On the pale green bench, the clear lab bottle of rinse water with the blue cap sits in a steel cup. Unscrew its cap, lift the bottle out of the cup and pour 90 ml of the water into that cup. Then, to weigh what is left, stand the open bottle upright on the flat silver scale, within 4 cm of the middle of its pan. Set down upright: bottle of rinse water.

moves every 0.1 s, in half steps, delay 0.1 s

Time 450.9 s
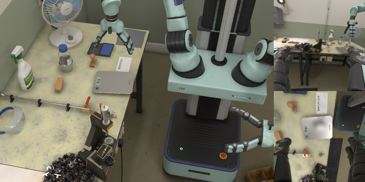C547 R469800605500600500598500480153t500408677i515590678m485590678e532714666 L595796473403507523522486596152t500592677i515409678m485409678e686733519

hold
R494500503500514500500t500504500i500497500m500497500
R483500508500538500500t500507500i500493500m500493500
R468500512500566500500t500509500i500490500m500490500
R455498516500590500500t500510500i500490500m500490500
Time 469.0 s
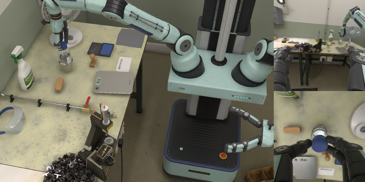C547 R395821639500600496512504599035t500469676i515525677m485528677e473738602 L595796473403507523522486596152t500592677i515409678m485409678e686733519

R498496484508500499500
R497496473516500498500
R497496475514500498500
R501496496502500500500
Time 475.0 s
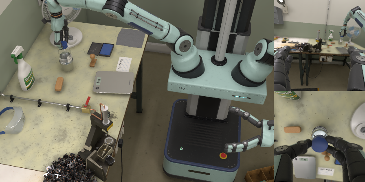C547 R395821639500600496512504599035t500469676i515525677m485528677e474737603 L595796473403507523522486596152t500592677i515409678m485409678e686733519

R497496473514500498500
R497496477514500498500
R501496496504500499500
R502496512494500501500
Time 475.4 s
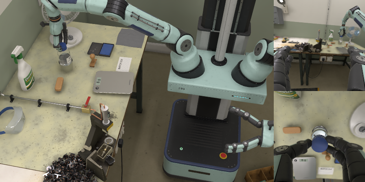C547 R394821636501600503512497599035t500469676i515525677m485528677e475738598 L595796473403507523522486596152t500592677i515409678m485409678e686733520

R504496517492500501500
R503496506496500501500
hold
R500496498
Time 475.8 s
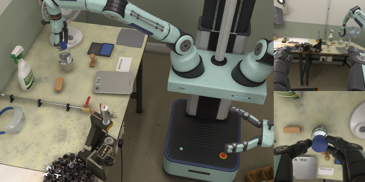C547 R395821637500600500512500599035t500469676i515525677m485528677e475737601 L595796473403507523522486596152t500592677i515409678m485409678e686733519

hold
hold
hold
hold
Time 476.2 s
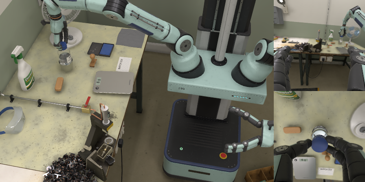C547 R395821637500600500512500599035t500469676i515525677m485528677e475737600 L595796473403507523522486596152t500592677i515409678m485409678e686733519

R510478499 L489502509t500499500i500502500m500502500
R518456498 L475506519498500498500t500495500i500505500m500505500
R529434496 L464510531497500496500t500492500i500508500m500508500
R537424493 L457512539497500496500t500490500i500509500m500509500
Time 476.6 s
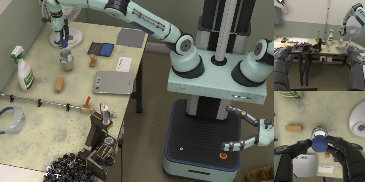C547 R398813637499600500512500599035t500469676i515525677m485528677e479732601 L590798476403509523522486597149t500587677i515415678m485415678e684732520

R545420480500496498500 L448512542497500496500t500490500i500510500m500510500
R553420469500494498500 L446514543497500496500t500491500i500510500m500510500
R558436457500490498500 L448514542497500496500t500493500i500510500m500510500
R559454449498488498500e578438539 L450514540497500496500t500494500i500504500m500504500
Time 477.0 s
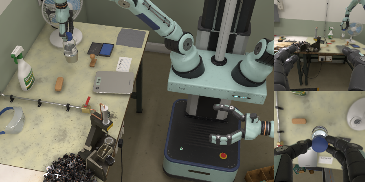C547 R408798631499600501508500600035t500469676i515525677m485528677e493718603 L579801485403512523522488597124t500575677i515428678m485428678e679729522

R556470441498486498500e576444565 L452512540495498495500t500494500i500504500m500504500
R557478437500484498500e570454580 L450512542495498495500t500503500i500501500m500501500
R558484429500484498500 L450512542497500496500t500493502i500511501m500511501
R563484422500482498500 L446516543497500494500t500501500i500501500m500501500
